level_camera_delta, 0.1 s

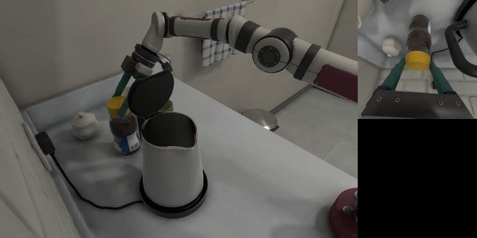R -181 365 533, -56 79 -27, 44 0 -90, 64. Camera 535, -2 62 78, 100 4 0

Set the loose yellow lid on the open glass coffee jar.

R500507500500500500490
